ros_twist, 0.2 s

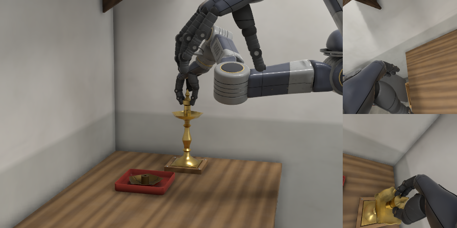R 457 -556 229, 0 1 -100, 65 -76 -1, 22, tips 13 29 124, 24 66 125, 6 67 125, -10 40 61, -21 40 55. L 501 329 444, 0 0 -100, -100 0 0, 96, tips 15 12 123, 21 -106 124, 4 -106 125, -13 -107 122, -28 -104 102. Base. Camera 636 1106 528, -7 -98 -20, -100 7 1

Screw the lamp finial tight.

right_twist: {linear: {x: 0.001, y: 0.002, z: 0.000}, angular: {x: -0.02, y: 0.00, z: -1.91}}
right_gripper: {position: 0.007}
right_thumb: {thumb_x: 0.000, thumb_y: 0.000, thumb_z: 0.000}
right_index: {index_x: 0.000, index_y: 0.000, index_z: 0.000}
right_middle: {middle_x: -0.004, middle_y: -0.004, middle_z: -0.005}
right_ring: {ring_x: 0.000, ring_y: 0.001, ring_z: -0.009}
right_little: {little_x: -0.002, little_y: -0.001, little_z: -0.008}
left_twist: {linear: {x: 0.000, y: 0.000, z: 0.000}, angular: {x: 0.00, y: 0.00, z: 0.00}}
left_gripper: {position: 0.096}
left_thumb: {thumb_x: 0.000, thumb_y: 0.000, thumb_z: 0.000}
left_index: {index_x: 0.000, index_y: 0.000, index_z: 0.000}
left_middle: {middle_x: 0.000, middle_y: 0.000, middle_z: 0.000}
left_ring: {ring_x: 0.000, ring_y: 0.000, ring_z: 0.000}
left_little: {little_x: 0.000, little_y: 0.000, little_z: 0.000}
cmd_vel: {linear: {x: 0.000, y: 0.000}, angular: {z: 0.00}}
